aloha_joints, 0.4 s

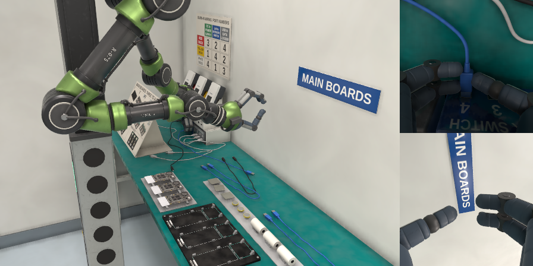R joints 1 -50 142 -1 -31 1, 391 -231 1219, 98 -4 19, -19 1 98, 20, tips 0 -19 129, 12 18 131, -12 19 131. L joints 43 23 44 -37 -45 -112, 442 608 816, 2 -5 -100, 2 100 -5, 9, tips 0 14 129, 12 -13 130, -12 -13 130. Torso joints 797. Base. Camera -195 -1133 1557, 35 86 -38, 92 -38 0
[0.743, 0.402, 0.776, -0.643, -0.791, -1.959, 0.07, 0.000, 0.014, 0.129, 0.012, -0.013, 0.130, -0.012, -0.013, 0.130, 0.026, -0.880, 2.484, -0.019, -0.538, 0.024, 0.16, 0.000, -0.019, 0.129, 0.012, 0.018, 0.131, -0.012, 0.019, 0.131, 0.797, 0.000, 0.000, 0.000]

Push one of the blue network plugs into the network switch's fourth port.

[0.744, 0.396, 0.788, -0.626, -0.768, -1.965, 0.00, 0.000, 0.002, 0.122, 0.012, -0.002, 0.124, -0.012, -0.004, 0.125, 0.026, -0.879, 2.484, -0.019, -0.538, 0.024, 0.17, 0.000, -0.019, 0.129, 0.012, 0.019, 0.131, -0.012, 0.019, 0.131, 0.797, 0.000, 0.000, 0.000]
